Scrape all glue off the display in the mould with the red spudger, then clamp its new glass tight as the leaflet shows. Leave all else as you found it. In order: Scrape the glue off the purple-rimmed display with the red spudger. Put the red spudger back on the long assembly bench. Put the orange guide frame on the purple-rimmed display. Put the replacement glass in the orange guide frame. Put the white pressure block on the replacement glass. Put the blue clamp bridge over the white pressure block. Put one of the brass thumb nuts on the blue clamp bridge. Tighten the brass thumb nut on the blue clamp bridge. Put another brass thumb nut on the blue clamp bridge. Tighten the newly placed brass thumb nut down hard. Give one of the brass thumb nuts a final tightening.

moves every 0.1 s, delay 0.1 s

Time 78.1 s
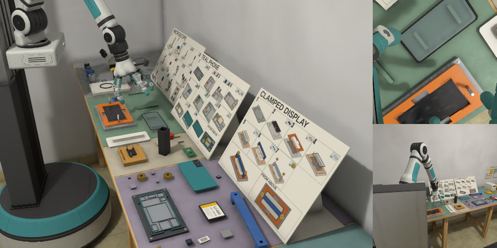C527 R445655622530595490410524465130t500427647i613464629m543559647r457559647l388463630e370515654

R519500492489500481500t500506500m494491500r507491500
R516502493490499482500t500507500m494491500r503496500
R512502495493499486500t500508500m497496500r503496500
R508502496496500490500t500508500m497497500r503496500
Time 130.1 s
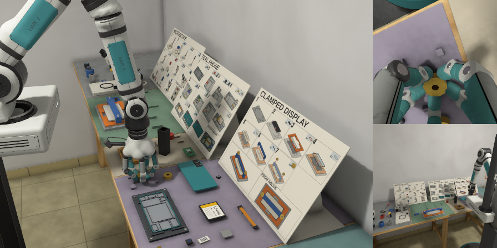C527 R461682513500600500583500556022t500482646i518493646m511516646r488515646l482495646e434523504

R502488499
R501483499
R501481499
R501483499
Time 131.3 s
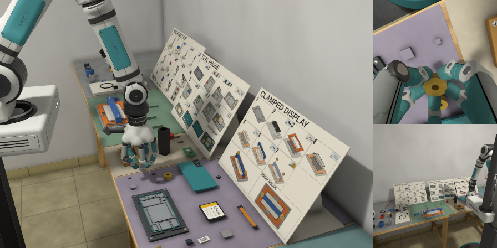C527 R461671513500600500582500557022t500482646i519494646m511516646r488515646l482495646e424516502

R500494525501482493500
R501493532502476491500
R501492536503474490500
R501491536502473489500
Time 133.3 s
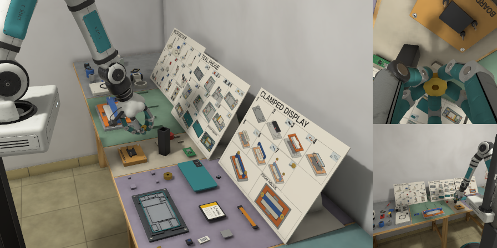C527 R459661558532592524485480597022t500482646i519494646m511516646r488516646l482494646e409511515

R486499532498473491500
R483500532498472491500
R482500532497472491500
R481501532497473491500
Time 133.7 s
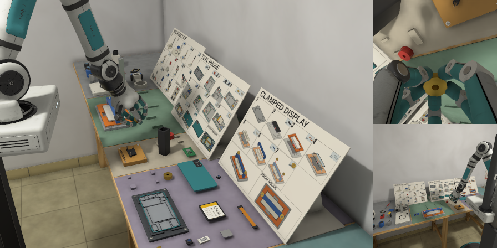C527 R451660574533588534444489582022t500482646i519494646m511516646r488516646l482494646e405511520

R481501532497473491500
R481501531497473491500
R481501531497474490500
R481501531498474490500
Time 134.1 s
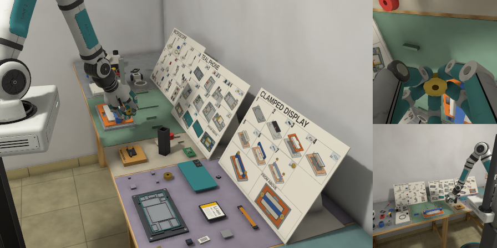C527 R442660589530586542415504553022t500482646i519494646m511516646r488516646l482494646e402513526

R481500532498474490500
R482500532498475489500
R482501531498476489500i473512481r520479481
R482500531498476490500
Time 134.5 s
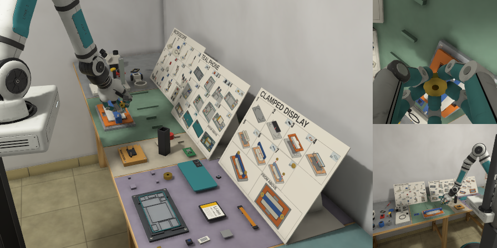C527 R432660604527582550404521516022t500482646i519494646m511516646r488516646l482494646e399515533

R482501532497477490500
R484501533495477491500
R487501529493480493500
R492500521493485496500
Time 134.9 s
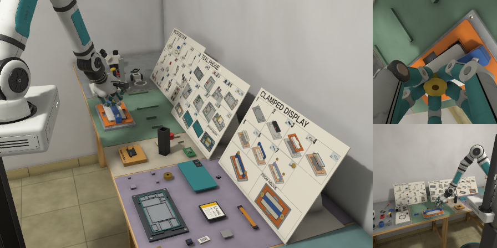C527 R424660619521583552409536480022t500482646i519494646m511516646r488516646l482494646e396518539

R497501516493488497500
R499502513493490497500
R498502513494491499500
R498500511495492500500
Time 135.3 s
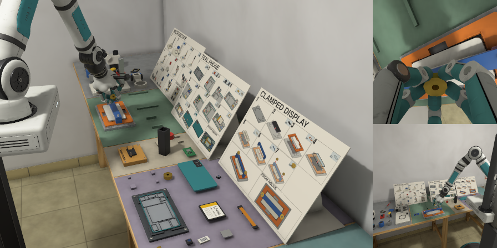C527 R420661627516587546416537460022t500482646i519494646m512516646r488516646l482494646e394520542

R500500508496494500500
R502500505496496500500
R501501506496496500500
R500501507496495500500
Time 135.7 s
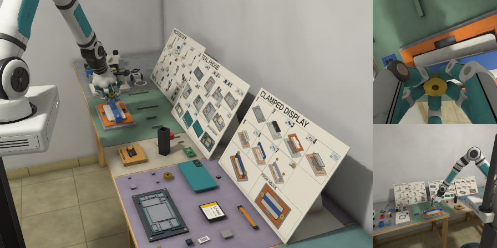C527 R418661631513590541420534451022t500482646i519494646m511516646r488516646l482494646e394522545

R500501507496494500500
R500500507496495500500
R499500507496495500500
R496501515491490500500
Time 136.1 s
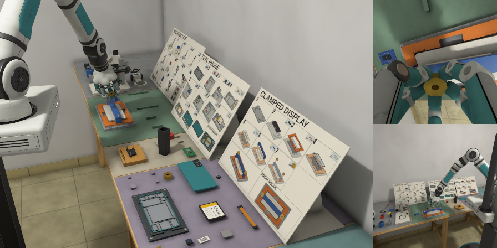C527 R417661635511593536425531442022t500482646i519494646m511516646r488516646l482494646e394523547

R492502528485483500500
R490502534482480501500r521479480l528504481
R490502533482481502500
R492503528485483502500
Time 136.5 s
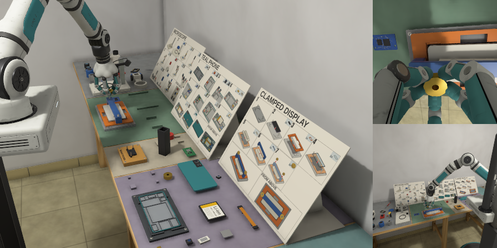C527 R413662647504599515442515420022t500482646i519494646m512516646r488516646l482494646e393532556

R494505522489486502500
R496509514493491502500
R498515505497496501500
R500514500
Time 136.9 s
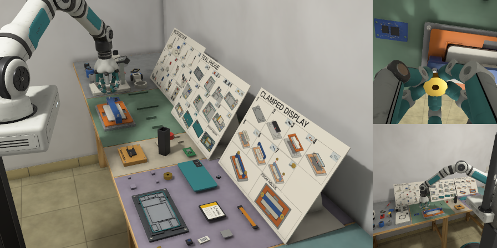C527 R410665655500600500457500410022t500482646i519494646m512516646r489516646l482494646e393547567

R501507499
hold
hold
hold
R502503499
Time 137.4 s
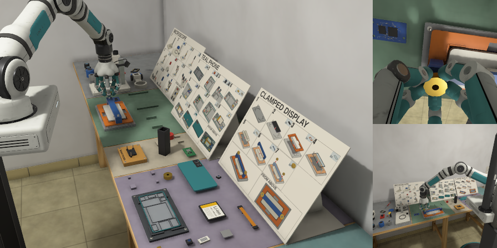C527 R409668655500600500458500409022t500482646i519494646m512516646r489516646l482494646e393550568

R502506499
R501507499
R501506498
R501503498
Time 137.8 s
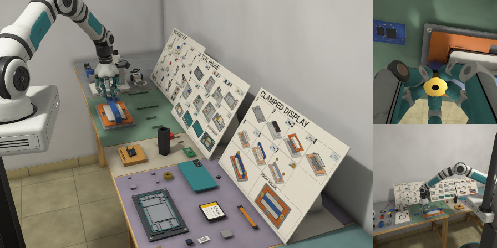C527 R409670655500600500458500409022t500482646i519494646m512516646r489516646l482494646e394551569

hold
hold
R501502498500512500500
R501502498500527500500
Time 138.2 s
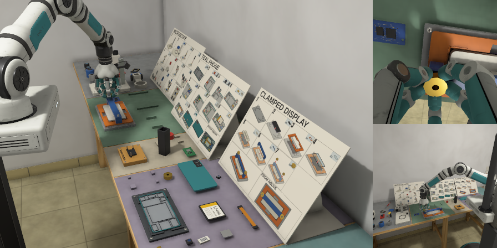C527 R409670655500600500455500411022t500482646i519494646m512516646r489516646l482494646e393551569

R501502498500539500500
R501502498500547500500
R501502498500551501500
R501502499500552501500
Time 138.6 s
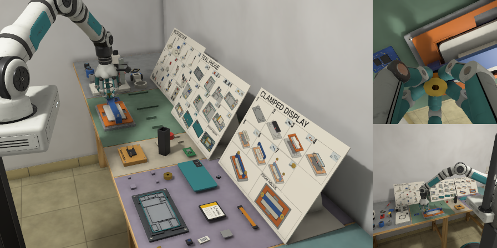C527 R409670655500600500412501453022t500482646i519494646m512516646r489516646l482494646e393551569

R501502499500552500500
R501502499500551500500
R501502499500551501500
R501502499500552501500
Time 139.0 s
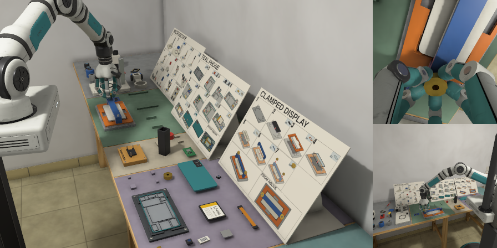C527 R410670655500600500404500529022t500482646i519494646m512515646r489516646l482494646e393551569

R501502499500552500500
R501502499500552500500
R501502499501552500500
R501502499501552500500
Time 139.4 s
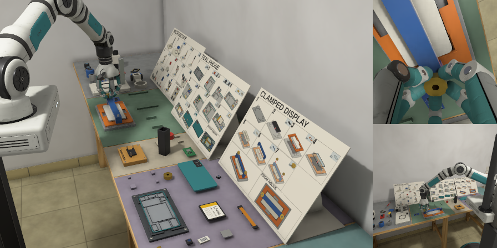C527 R410670655500600500454500589022t500482646i519494646m512515646r489516646l483494646e394551569

R501502499500551500500
R501502500500551501500
R501502500501552500500
R501502500501552500500
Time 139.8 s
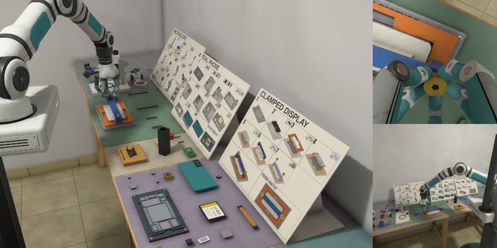C527 R409670655500600500530500595022t500482646i519494646m512515646r489516646l482494646e394551569

R501502500500552500500
R501502500500552500500r520479481l527504482
R501502500501551500500
R502502500501551500500
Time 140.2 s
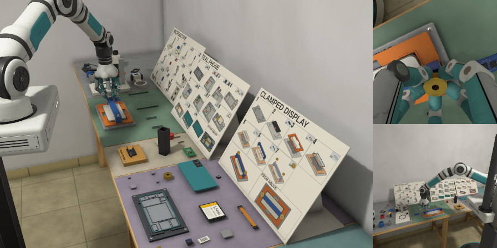C527 R409670655500600500589500546022t500482646i519494646m512515646r489516646l482494646e393552569

R502502500500552500500
R502502500500552500500
R502503500501552500500
R502503499501552500500
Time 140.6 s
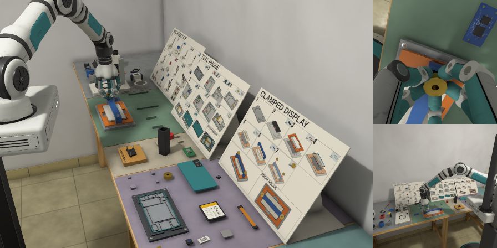C527 R409670655500600500595500470022t500482646i519494646m512515646r489516646l482494646e393552569

R502502499500552500500i472511480
R502502499500552500500
R502503499500551500500
R502503499500545500500
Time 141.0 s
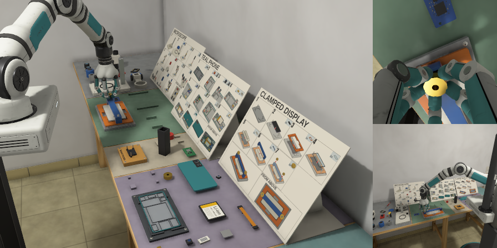C527 R409670655500600500545500411022t500482646i519494646m512515646r489516646l482494646e393551569

R502502499500536500500
R502502499500522500500m483478481l528503482
R502502499500509500500
hold
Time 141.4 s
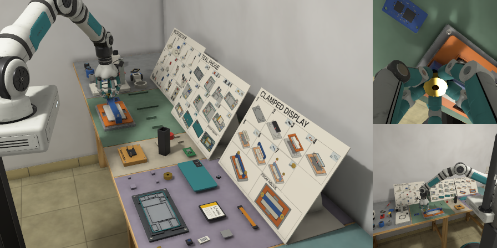C527 R409670655500600500502500400022t500482646i519494646m512516646r489516646l482494646e393551569

hold
Rt500514492i481508488m488484489r514486489l519502489
Rt500503499i495502498m497496498r503496498l505501498
Rt500499500i501500500m501500500r500501500l499500500
R502503498
Rt500499500m500500499r500500499
Ri501500500m500500499l500499500
Rt500496500i503499500m502503500r499502500l498498500
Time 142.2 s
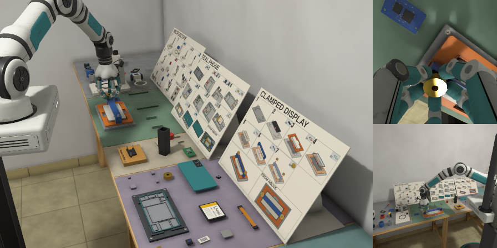C527 R409671655500600500502500400026t500480646i521494647m513517646r487518647l480494646e393551569

Rt500493500i506498500m504505501r498504500l495497500
Ri504498500m503505501r497505500l495497500
Rt500497500m501502500r498503500l496499500
R501500499500496500500r499501500l499500500
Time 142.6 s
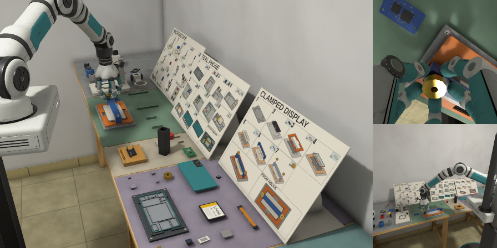C527 R410671655500600500502500400036t500474646i525492646m516521647r485521646l476492646e394552569

R501499499500485500500
R500499499500472500500
R500500498500460501500
R501500498500452501500
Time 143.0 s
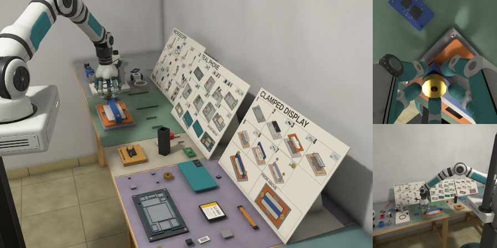C527 R410671655500600500525500403037t500473647i525492647m516521646r484522646l475492646e393551569

R502499499500450500500
R501499499500449500500
R501500499500449500500
R501500498500449500500
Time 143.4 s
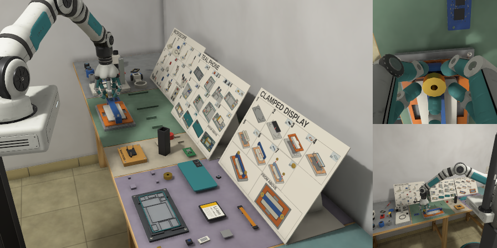C527 R409670655500600500585500447037t500473647i525492647m515521646r484522646l475492646e393551569

R501500498500449500500
R501500499500449501500
R501500499500449501500
R501500499500450500500
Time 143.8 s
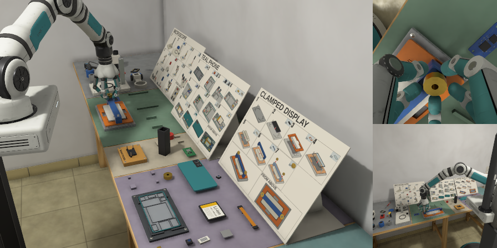C527 R409670655500600500597500523037t500473647i525492647m515521646r484522646l475492646e393551569

R501500499501450500500
R501500499500449500500
R501500498500449500500
R501501499500449500500
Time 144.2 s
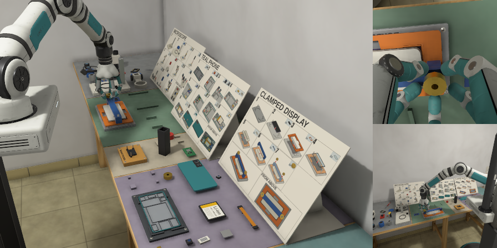C527 R410670655500600500553500585037t500473647i525492647m515521646r484522646l475492646e393551569

R501501499500449500500
R501501499500449500500
R501500499500449500500
R501500498500449500500
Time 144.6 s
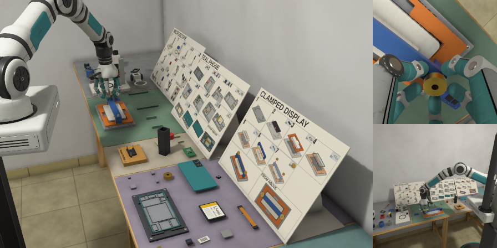C527 R409670655500600500477500597037t500473647i525492647m515521646r484522646l475492646e393551569

R501500498500449500500
R501500499500449500500
R501500499500449500500
R501500499500449500500
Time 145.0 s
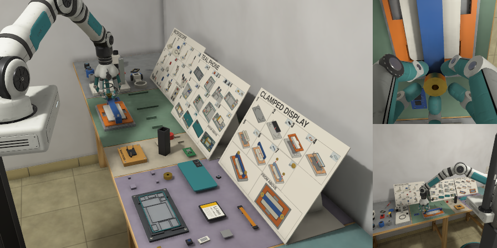C527 R410670655500600500415500552037t500473647i525492647m515521646r484522646l475492646e393551569

R501500499500450500500
R501501498500450500500
R501501498500449500500
R501500499500449500500
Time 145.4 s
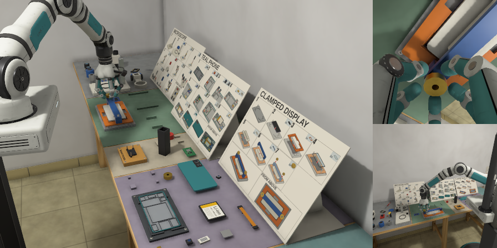C527 R410670655500600500403500477037t500473647i525492647m515521646r484522646l475492646e393551569

R501500499500450500500
R501500499500457500500
R501500498500467501500
R501500498500482501500
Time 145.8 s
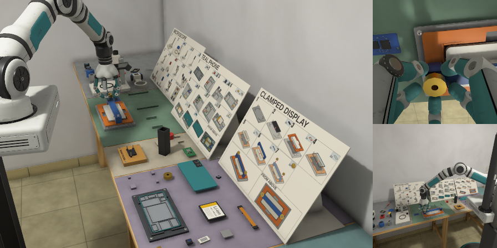C527 R410670655501600500443500418037t500473647i525492647m515521646r484522646l475492646e393551569

R501501499501494500500
hold
hold
Rt500501500i499501500l501500500
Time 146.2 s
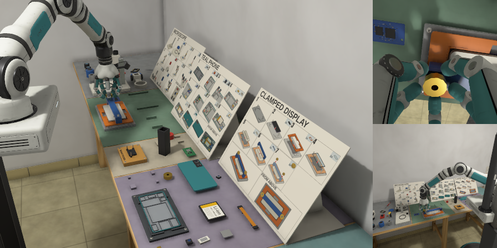C527 R409671655500600500458500409037t500473647i525492647m515521646r484522646l475492646e393551569

Rt500505500i495502500m498497500r502497500l504501500
hold
Rt500505500i495502500m498497500r503497500l504502500
Rt500505500i495502500m498497500r503497500l505502500
Rt500505500i495502500m498497500r503497500
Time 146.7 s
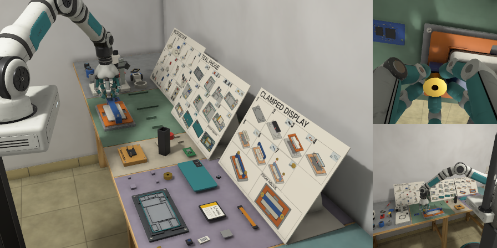C527 R409670655500600500458501409030t500478647i521493647m514519646r486519646l478493647e393551569

R501500498t500499500i497501500m497496500r502496500l505501500
Rt500504498i494501497m497496498r502496498l505501498
Rt500513493i484505490m491487491r509487491l516505490
Rt500521488i474509482m485480484r515480484l525509482
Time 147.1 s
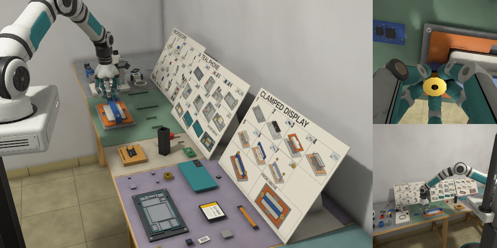C527 R409670655500600501458501409026t500479647i519494647m512517647r488517647l481493647e393551569

R501500499500502500500t500523487i472510480m484477482r516478482l528510480
R501499498500511500500
R501499498500524501500
R501499498500537501500t500521487l527508481
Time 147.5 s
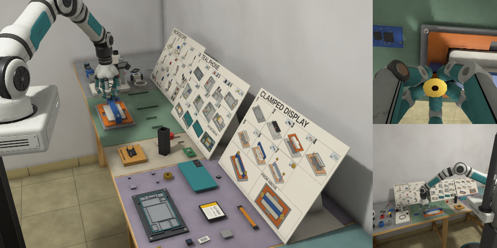C527 R410671655500600501447501415023t500481646i517494646m511516646r489517645l482494646e393551569

R501499498500546500500r514477483
R501499498500550500500
R501499499500551501500
R501499499500551501500
